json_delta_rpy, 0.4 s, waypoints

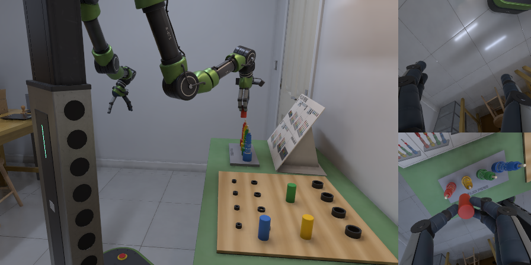R 598 -240 213, -4 -3 -100, -92 -39 5, 16, tips 0 -17 144, 12 17 146, -12 16 146. L 442 593 98, 0 0 -100, -100 0 0, 126, tips 0 75 145, 12 -74 147, -12 -74 147. Base. Camera -451 -983 433, 69 68 -26, 70 -71 2

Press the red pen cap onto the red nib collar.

{"right": {"position": {"x": 42.5, "y": 18.5, "z": -9.4}, "rotation": {"roll": 0.0, "pitch": -0.2, "yaw": 1.5}, "grip": 0.02, "thumb": {"thumb_x": 0.0, "thumb_y": 20.2, "thumb_z": -9.3}, "index": {"index_x": 0.0, "index_y": -18.4, "index_z": -7.9}, "middle": {"middle_x": 0.0, "middle_y": -16.2, "middle_z": -6.9}}, "left": {"position": {"x": -0.1, "y": -0.5, "z": 0.4}, "rotation": {"roll": 0.0, "pitch": -0.1, "yaw": 0.0}}, "base": {"forward": 0.0, "left": 0.1, "turn_left": 0.0}}
